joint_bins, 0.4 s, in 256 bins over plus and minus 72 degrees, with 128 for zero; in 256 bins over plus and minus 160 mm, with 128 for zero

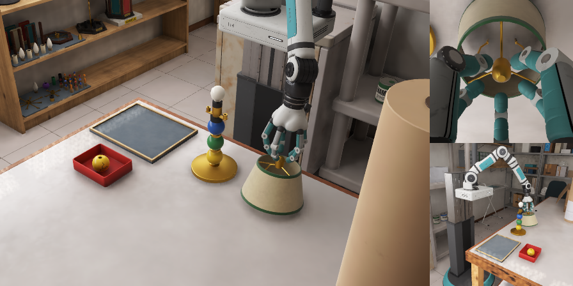R joints -44 44 99 -15 30 21, 501 380 162, 18 0 -98, 80 59 15, 43, tips 0 -29 146, 29 -9 147, 18 24 146, -18 24 146, -29 -9 147. Torso joints 897. Base. Camera 1581 910 1005, -67 -48 -57, -60 80 4

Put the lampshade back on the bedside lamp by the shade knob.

128 132 126 127 126 129 53 128 133 128 123 130 128 125 124 128 131 124 128 133 130 128 128 128 128 128
